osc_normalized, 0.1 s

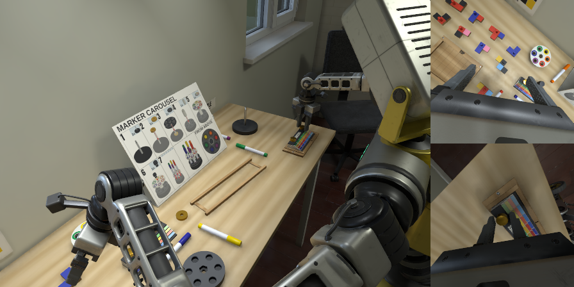R 434 -508 48, 0 0 -100, -94 34 0, 32. L 491 478 222, 43 25 -87, 50 -87 0, 110. Base. Camera 46 621 732, 51 -66 -56, -80 -60 -3

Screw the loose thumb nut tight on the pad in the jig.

[0.000, 0.000, 0.000, 0.000, 0.000, 0.321, 0.42, 0.000, 0.000, 0.000, 0.000, 0.000, 0.000, -1.00, 0.000, 0.000, 0.000]
